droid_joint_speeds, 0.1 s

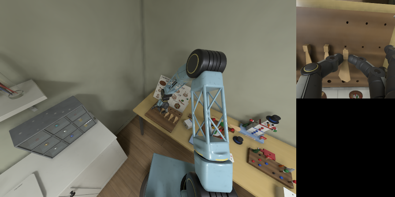R joints -12 48 11 106 -10 26 -38, 656 243 880, -1 6 -100, 40 92 5, 7, tips 0 -17 175, 30 98 175, 0 14 178, -30 98 175. Torso joints 607. Base. Camera 18 224 1758, 66 17 -74, 25 -97 0

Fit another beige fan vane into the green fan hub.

[0.34, -0.28, 0.11, 0.18, -0.04, 0.14, -0.29, 1.00, 0.000, 0.000, 0.000, 0.000, 0.000, 0.000, 0.000, 0.000, 0.000, 0.000, 0.000, 0.000, -0.001, 0.000, 0.000, 0.00]
